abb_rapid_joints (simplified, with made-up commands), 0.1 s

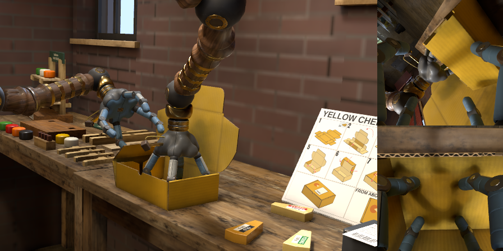R joints 23 70 -121 84 71 -58 27, 621 -48 20, 0 1 -100, 71 71 1, 100, tips 0 -62 178, 58 0 178, 0 58 178, -60 -1 177. L joints 26 10 -14 92 65 -106 -86, 596 124 170, 0 -88 -48, 0 48 -88, 150, tips 0 85 179, 85 0 179, 0 -85 179, -85 0 179. Torso joints 542. Base. Camera -274 -1224 452, 61 77 -16, 79 -62 4
T_ROB_R: MoveAbsJ [22.7,70.5,-121.3,83.7,71.3,-57.7,26.9], v10, fine, tool0;
T_ROB_R: g_MoveTo 100.5;
T_ROB_R: Set_thumb [0.0,-62.3,178.0];
T_ROB_R: Set_index [58.2,-0.3,178.3];
T_ROB_R: Set_middle [0.0,57.8,178.1];
T_ROB_R: Set_ring [-60.2,-0.9,177.1];
T_ROB_L: MoveAbsJ [26.2,10.2,-14.2,91.5,65.4,-105.6,-85.6], v10, fine, tool0;
T_ROB_L: g_MoveTo 150.5;
T_ROB_L: Set_thumb [0.0,84.9,178.8];
T_ROB_L: Set_index [85.1,0.3,178.5];
T_ROB_L: Set_middle [-0.2,-85.2,179.1];
T_ROB_L: Set_ring [-85.2,0.3,178.7];
Set_torso [542.4];
Set_base [0.0,0.0,0.0];

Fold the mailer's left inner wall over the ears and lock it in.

T_ROB_R: MoveAbsJ [23.9,68.9,-121.7,82.7,70.9,-54.7,24.6], v80, fine, tool0;
T_ROB_R: g_MoveTo 102.0;
T_ROB_R: Set_thumb [0.0,-61.0,178.8];
T_ROB_R: Set_index [60.2,0.0,178.5];
T_ROB_R: Set_middle [0.2,59.8,178.4];
T_ROB_R: Set_ring [-60.6,0.4,178.9];
T_ROB_L: MoveAbsJ [24.8,10.0,-14.6,92.0,66.9,-104.1,-83.8], v150, fine, tool0;
T_ROB_L: g_MoveTo 148.3;
T_ROB_L: Set_thumb [0.0,82.7,179.2];
T_ROB_L: Set_index [85.5,0.3,178.5];
T_ROB_L: Set_middle [-0.2,-85.6,179.0];
T_ROB_L: Set_ring [-85.5,0.3,178.7];
Set_torso [541.0];
